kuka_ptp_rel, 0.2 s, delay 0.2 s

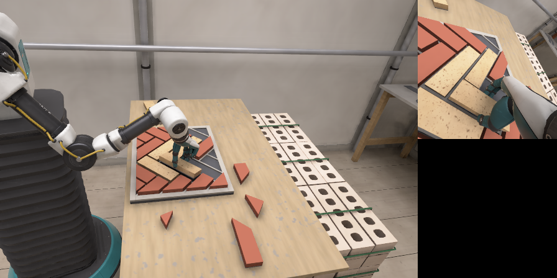R joints 30 16 89 30 -98 -29, 522 -298 949, -19 -11 -98, 82 54 -22, 43, tips 15 16 124, 24 75 125, 7 75 125, -10 43 56, -22 42 51. Torso joints 424. Base. Camera 250 -1058 1616, 37 74 -57, 91 -40 8

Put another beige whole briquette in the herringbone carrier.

PTP_REL {A1 -0.03, A2 -0.25, A3 -0.43, A4 -0.28, A5 0.41, A6 -0.21}
GRIP(28.9)
